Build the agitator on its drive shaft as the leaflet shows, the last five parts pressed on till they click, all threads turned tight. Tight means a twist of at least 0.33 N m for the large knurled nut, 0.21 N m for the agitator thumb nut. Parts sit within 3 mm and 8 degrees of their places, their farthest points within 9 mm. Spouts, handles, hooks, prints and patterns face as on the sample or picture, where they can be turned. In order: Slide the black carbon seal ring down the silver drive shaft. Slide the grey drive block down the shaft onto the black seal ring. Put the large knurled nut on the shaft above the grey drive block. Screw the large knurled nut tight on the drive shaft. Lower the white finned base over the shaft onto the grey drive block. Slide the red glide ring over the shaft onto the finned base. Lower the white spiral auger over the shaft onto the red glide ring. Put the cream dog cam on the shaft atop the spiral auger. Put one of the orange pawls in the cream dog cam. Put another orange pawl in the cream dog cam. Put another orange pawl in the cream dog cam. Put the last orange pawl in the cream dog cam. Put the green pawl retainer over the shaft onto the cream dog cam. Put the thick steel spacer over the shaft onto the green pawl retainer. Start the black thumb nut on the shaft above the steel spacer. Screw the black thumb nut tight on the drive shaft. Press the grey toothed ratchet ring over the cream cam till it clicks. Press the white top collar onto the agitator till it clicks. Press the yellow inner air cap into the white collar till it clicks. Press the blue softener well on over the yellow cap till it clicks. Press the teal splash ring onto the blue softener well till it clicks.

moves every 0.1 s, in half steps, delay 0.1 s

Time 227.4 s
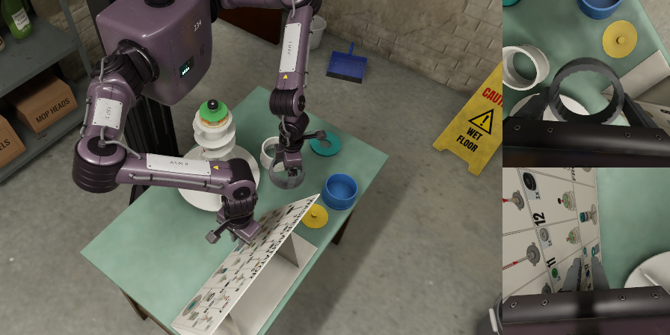C554 R498764376500600500422500562015e430665371 L533758436501600500513500401106e535652505

L477378510
L471380511
L462382514
L452386517e463436525
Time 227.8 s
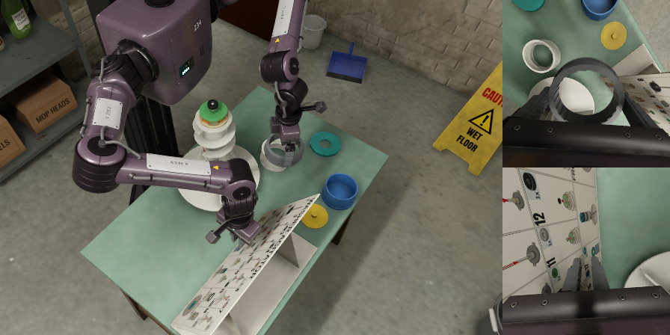C554 R498764376500600500422500562015e430665371 L528732438501600500513500401106e530638512

L442392520e455434526
L431400523e449434527
L417414528e451442527
L405430531e461460524
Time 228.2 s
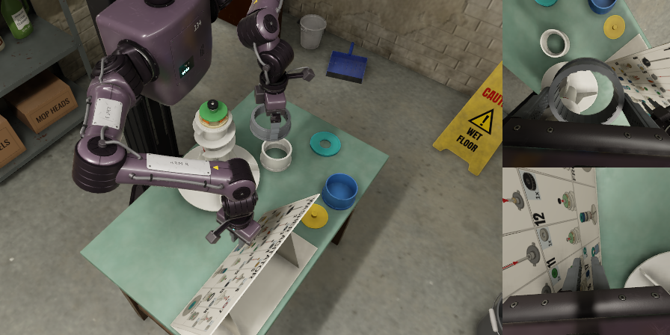C554 R498764376500600500422500562015e430665371 L514709443501600500513500401106e520624519

L394452534e476478516
L390472536e487488507
L396490532e492496497
L409500529
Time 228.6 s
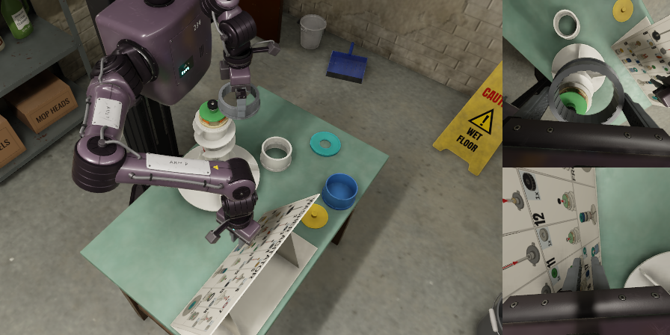C554 R498764376500600500422500562015e430665371 L491700450501600500513500401106e516620522

L436504522
L460506514
L481504506
L494500503
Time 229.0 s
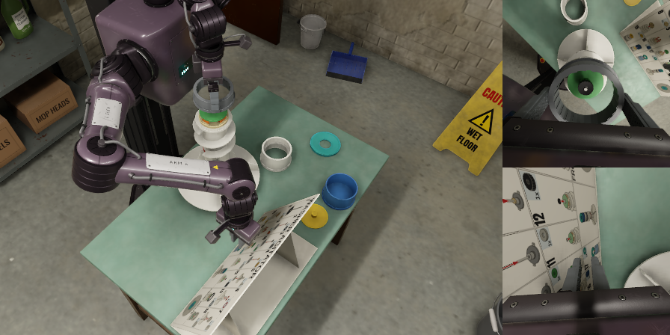C554 R498764376500600500422500562015e430665371 L479701454501600500513500401106e516620520

hold
hold
L498508502
L500518502
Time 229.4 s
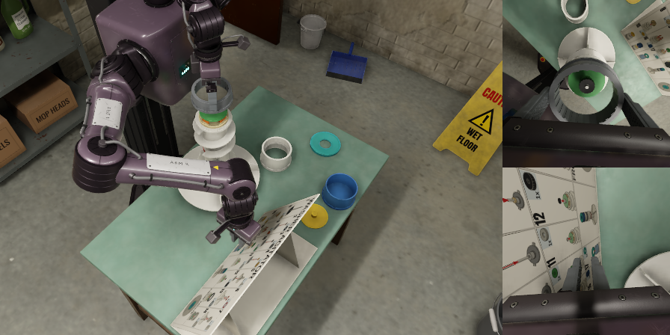C554 R498764376500600500422500562015e430665371 L479701454500600500513500401105e516621520

L500528504
L500536504
L500540504
L500536502
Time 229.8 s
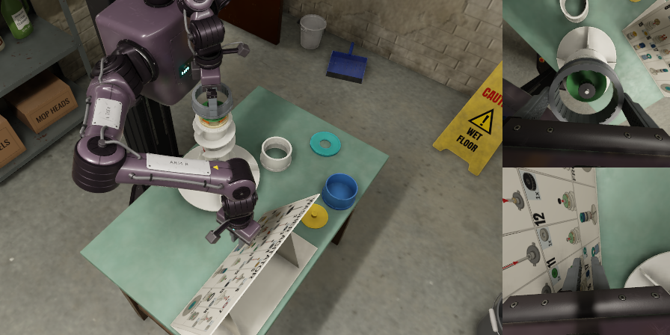C554 R498764376500600500422500562015e430665371 L479709454500600500513500401105e518624517

L498530504
L498524504
L498520504
L500518502
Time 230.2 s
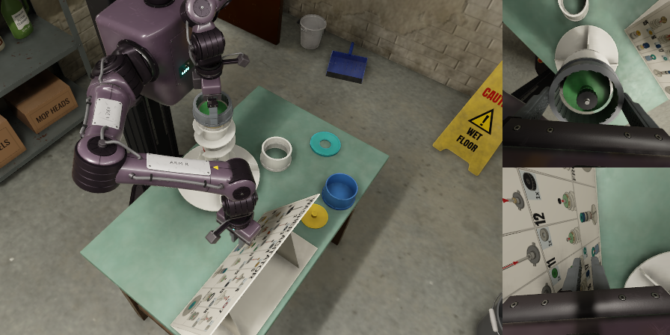C554 R498764376500600500422500562015e430665371 L479715454500600500513500401105e520626515

L500518504
L500518504
L498516504
L498512502
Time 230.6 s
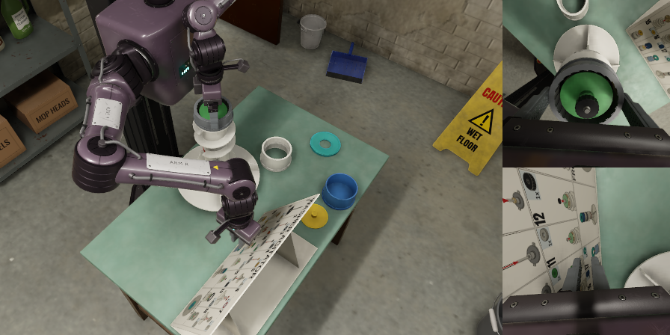C554 R498764376500600500422500562015e430665371 L479720454500600500513500401105e521628513

hold
hold
hold
L500508504
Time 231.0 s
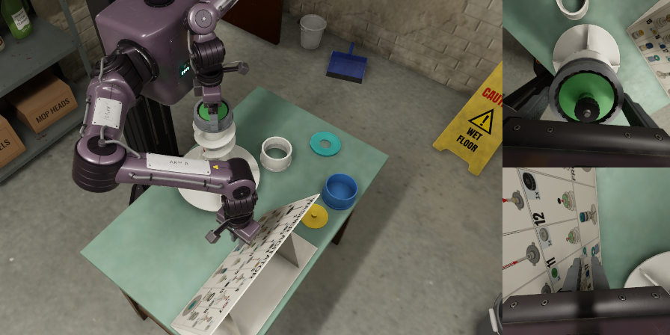C554 R498764376500600500422500562015e430665371 L479721454500600500513500401105e521628512

L500514504
L500520504
L498526504
L498532502
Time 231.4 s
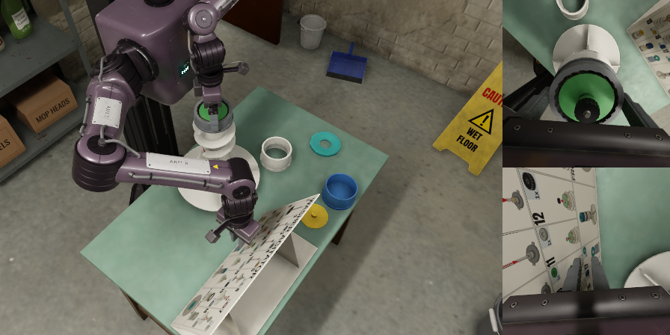C554 R498764376500600500422500562015e430665371 L479721454501600500513500401105e521628512

L498536504
hold
L500530504
hold
